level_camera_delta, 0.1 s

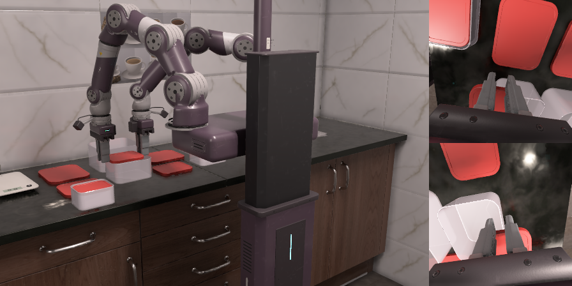R -263 452 1624, 0 100 0, 60 -1 -80, 20. L -385 451 1533, 0 100 2, -60 -1 80, 20. Base. Camera 1411, 0 25 97, 100 0 0

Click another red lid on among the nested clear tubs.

R495498496499499503499 L505500502501500498500 B505533501
